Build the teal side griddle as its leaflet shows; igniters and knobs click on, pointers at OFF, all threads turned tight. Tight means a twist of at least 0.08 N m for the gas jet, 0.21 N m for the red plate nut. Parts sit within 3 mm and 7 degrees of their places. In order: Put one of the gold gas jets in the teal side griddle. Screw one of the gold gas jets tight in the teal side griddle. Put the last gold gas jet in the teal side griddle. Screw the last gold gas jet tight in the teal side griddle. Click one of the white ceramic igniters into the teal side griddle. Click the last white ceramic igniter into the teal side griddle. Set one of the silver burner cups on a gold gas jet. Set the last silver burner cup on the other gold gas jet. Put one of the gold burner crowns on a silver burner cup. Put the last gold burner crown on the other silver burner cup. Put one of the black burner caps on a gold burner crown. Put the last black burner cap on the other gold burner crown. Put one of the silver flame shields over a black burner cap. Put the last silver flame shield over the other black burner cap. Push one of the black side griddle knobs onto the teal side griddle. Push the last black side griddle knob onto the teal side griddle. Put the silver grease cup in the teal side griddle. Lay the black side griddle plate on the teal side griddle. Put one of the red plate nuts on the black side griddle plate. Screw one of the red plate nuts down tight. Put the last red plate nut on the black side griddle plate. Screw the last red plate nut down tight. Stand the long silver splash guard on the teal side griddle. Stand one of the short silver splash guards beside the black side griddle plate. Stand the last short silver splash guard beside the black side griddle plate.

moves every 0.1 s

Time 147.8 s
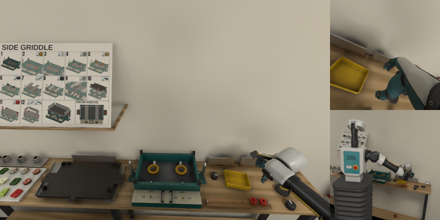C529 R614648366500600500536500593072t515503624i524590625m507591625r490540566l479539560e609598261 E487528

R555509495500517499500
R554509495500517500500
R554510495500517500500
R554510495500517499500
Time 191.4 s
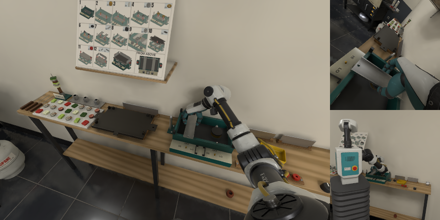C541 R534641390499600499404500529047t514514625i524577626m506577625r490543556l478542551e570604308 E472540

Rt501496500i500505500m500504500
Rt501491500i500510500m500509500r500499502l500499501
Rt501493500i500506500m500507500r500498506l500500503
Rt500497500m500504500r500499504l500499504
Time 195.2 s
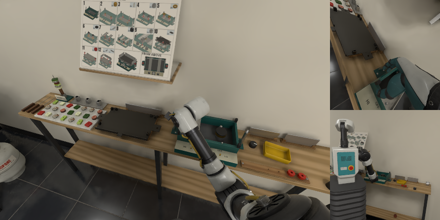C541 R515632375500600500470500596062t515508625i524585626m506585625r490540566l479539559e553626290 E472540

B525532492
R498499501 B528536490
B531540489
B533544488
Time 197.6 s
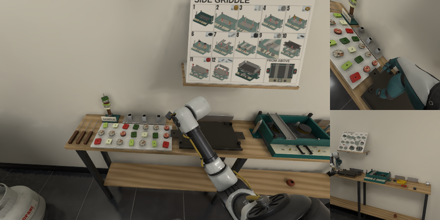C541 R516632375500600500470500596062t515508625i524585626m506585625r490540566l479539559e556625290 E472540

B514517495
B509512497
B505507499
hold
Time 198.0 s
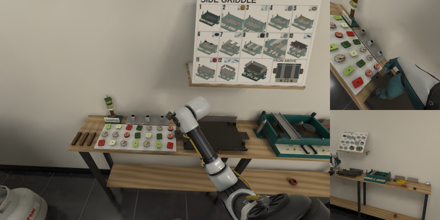C541 R516632375500600500470500596062t515508625i524585626m506585625r490540566l479539559e554625290 E472540

hold
hold
hold
hold
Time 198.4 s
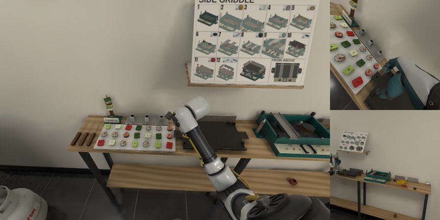C541 R515632375500600500470500596062t515508625i524585626m506585625r490540566l479539559e552626291 E472540

E499500
E484500
E458500
E433500
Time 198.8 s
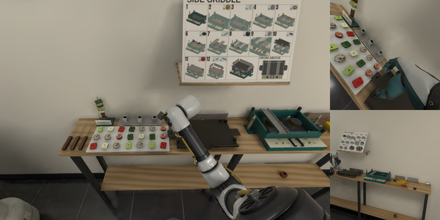C541 R502632376500600500461500592062t515508625i524585626m506585625r490540566l479539559e546626296 E467540

E424500
E438500
hold
hold
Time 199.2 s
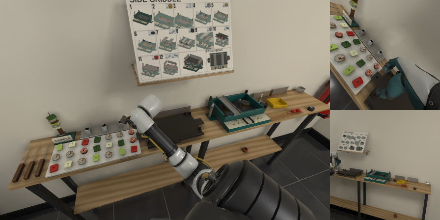C541 R465632373500600500440500580062t515508625i524585626m506585625r490540566l479539559e529626306 E452540

hold
hold
hold
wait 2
R498505502500504500500
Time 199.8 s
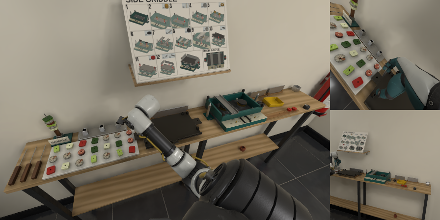C541 R464633373500600500440500580062t515508625i524585626m506585625r490540566l479539559e528626306 E452540

R497513505500508500500
R494522508500511500500
R493526511501514500500
R493528512501515500500
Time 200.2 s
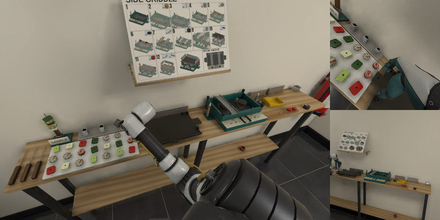C541 R462642377500600500454500589062t515508625i524585626m506585625r490540566l479539559e522628302 E452540

R494527511500515500500
R495522508500512499500
R496514506501509499500
R498507503501505500500
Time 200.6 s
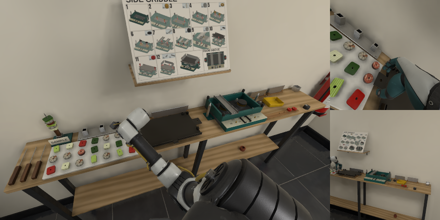C541 R460650380501600500468500595062t515508625i524585626m506585625r490540566l479539559e515629298 E452540

R499502500
R500500499
hold
hold
hold
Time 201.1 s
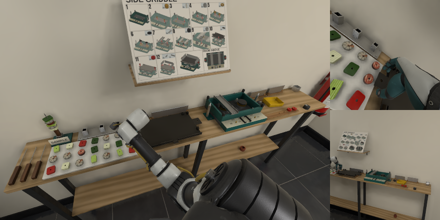C541 R460651381500600500468500595062t515508625i524585626m506585625r490540566l479539559e515629298 E452540

R499504498
R499510498
R499513498
R500510499
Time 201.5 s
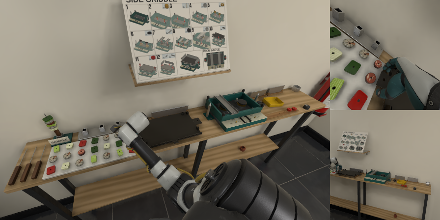C541 R460655381500600500468500595062t515508625i524585626m506585625r490540566l479539559e515630297 E452540

R500505499
hold
hold
Rt500505500i500494500m500494500
Rt500512500i500488500m500488500
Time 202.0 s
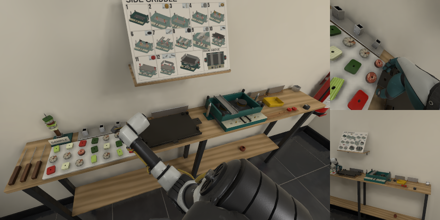C541 R460657381500600500468500595059t515509625i524583626m506584625r490540566l479539559e515630296 E452540

Ri500488500m500488500
Rt500511500i500497500m500493500
Rt500504499i499498499m500499499
Rt501512498i499495499m500496498r500500498l500501498
Rt502520496i499490498m500491497r500500497l501500497
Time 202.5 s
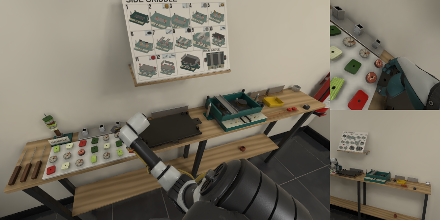C541 R460657381500600500468500595046t515516625i524577625m506577625r490540565l479539559e515630296 E452540

Rt502521496i499489498m500490497r500500497l501500497
Rt501522495i499487498m499488497r500500497l501501498
Rr500500497l501500498
R501498499r500500497l500500498
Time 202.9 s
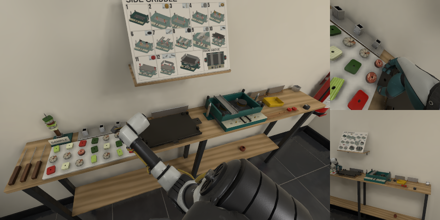C541 R460657381500600500468500595045t515517624i524576625m506576625r490540561l479540555e515630296 E452540

R508498501r500500497l500500498
R516498504
R522498506r500501498l500501498
R524498506
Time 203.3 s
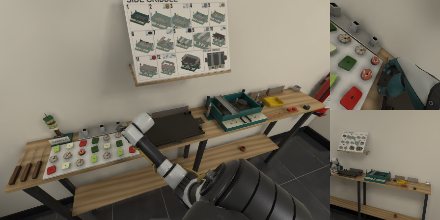C541 R466657382500600500468500595045t516517624i524576625m506576625r490541558l479540552e521630298 E452540

R524498506
R524498506r500501499l500501499
R523498506
R523498507
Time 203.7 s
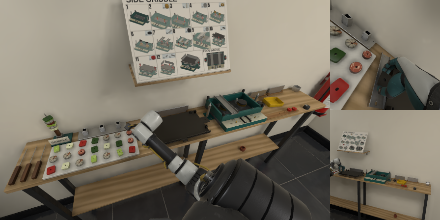C541 R474657385500600500468500595044t516517624i524576625m506576625r490541557l478542551e531628301 E452540

R523498507r499501499
R524498506500501499500
R523498506
R521498505
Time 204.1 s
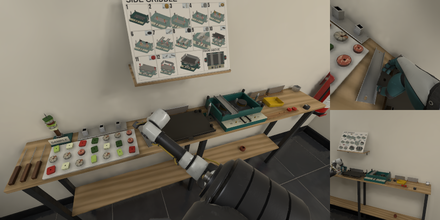C541 R482657388500600500469500595045t516516624i524576625m506576625r490542556l478542551e540625304 E452540

R515498503
Rt499517497i499491499m500492498
Rt500506500i500497500m500497500
Rt500499500i500501500m500501500
Rt500497500i500503500m500503500
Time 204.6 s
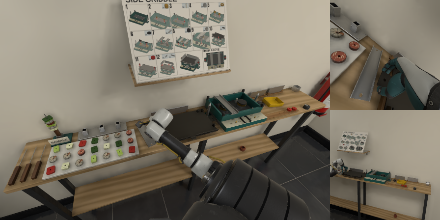C541 R485657388500600500469500595047t516515625i524577626m506577626r490542556l478542551e545623305 E452540

R500498499t500496500i500505500m500505500
Rt499492500i500508500m500508500r500500503l501498502
Rt499495500m500506500r500499504l500499503
Ri499503500r500498507l500498506
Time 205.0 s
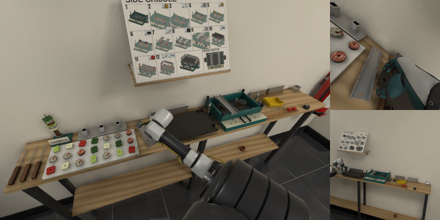C541 R485656388501600500469500595062t515508625i524585626m506585625r490542559l478540553e544623305 E452540

hold
Rr500499505l500500503
Rr500500502l501500502
Rr500500502
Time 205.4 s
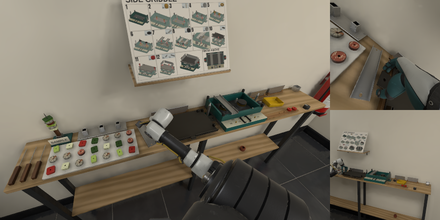C541 R485656388500600500469500595062t515508624i523585626m506585625r490540565l478539559e544623305 E452540

Rl501500501
hold
R499495500500502500500l500500501
R497488500500505500500
R495485500500510500500
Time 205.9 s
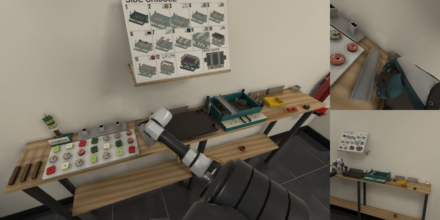C541 R484654388500600500473500596062t515508624i523585626m506585625r490540566l478539560e543623305 E452540

R493489501500516500500
R492495501500519500500
R491497501500520500500
R492497501500520499500
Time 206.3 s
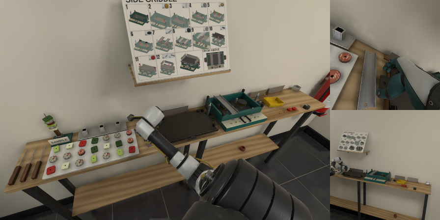C541 R481652389500600500499500600062t515508624i523585626m506585625r490540566l478539560e532626304 E452540

R492496501501520499500
R492496501501520500500t500503500m500498500
R491496501500520500500t500510500i500496500m500495500r500501498l501500498
R492497501500520500500t500505500i500498500m500498500r500500499l501500500
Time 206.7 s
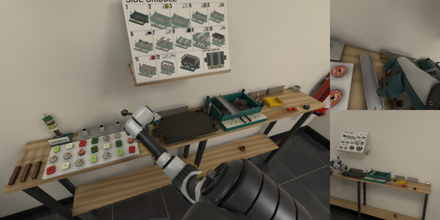C541 R478651390500600500527500596054t515514625i523583626m506582625r490540565l479539559e519627304 E452540

R491497501500520500500t500498500i500500499m500501500r501500500
R492497501500520499500i500501500r500500501l500500501
R492496501500519499500
R492496501501519500500
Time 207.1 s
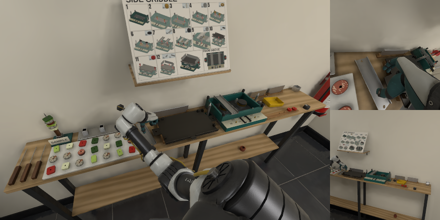C541 R475651391500600500552500585059t515510625i523584626m506584625r490540566l479539560e508624305 E452540

R492496501501520500500
R492496501500520500500
R492496501500520500500
R492496500500520500500
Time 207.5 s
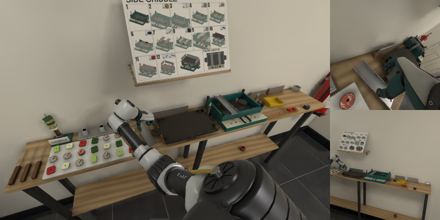C541 R472650392500600500574500568059t515510625i523584626m506584625r490540566l479539560e498620308 E452540

R492496500500520500500
R494499501500517500500
R496505501500513500500
R497507499500508500500
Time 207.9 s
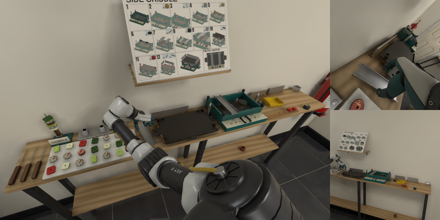C541 R470651393500600500587500550059t515510625i523584626m506584625r490540566l479539560e491614312 E452540

hold
R499500499
hold
hold
hold
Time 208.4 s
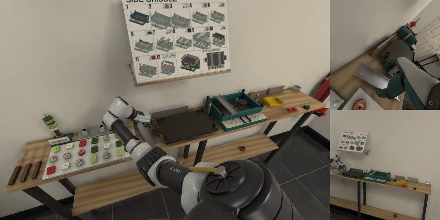C541 R469652393500600500587500549059t515510625i523584626m506584625r490540566l479539560e490613312 E452540

R501507498
R501516498t500506500i500495500m500494500
R500520497t500512500i500489500m500488500
R500515498t500512500i500489500m500488500
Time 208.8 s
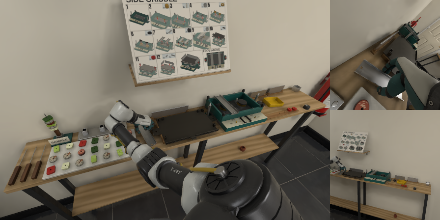C541 R469659393500600500587500549045t515517625i524577626m506576625r490540566l479539560e490613311 E452540

R500508498t500502500i500499500m500499500
R500506498500499500500t501506499i500500499m500499499r500500499l500500499
Rt501508499r500500498l500500498
Rt501510499i500495500m500495499r500500497l500500497
